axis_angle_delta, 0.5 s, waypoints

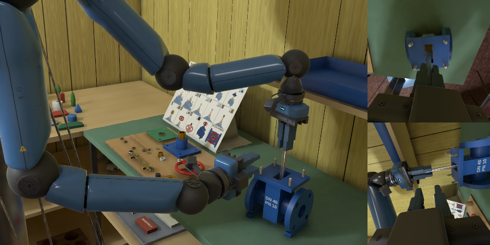R 539 -2 1026, 68 73 0, 0 0 -100, 25. L 646 117 1026, 0 0 -100, 53 -85 0, 11. Base. Camera 373 -938 1497, 0 93 -37, 100 1 2

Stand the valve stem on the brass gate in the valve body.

right position: 0.0 0.0 0.0
left position: 0.0 -0.1 -1.3; gripper: 0.8
base: 0.0 0.0 -0.1
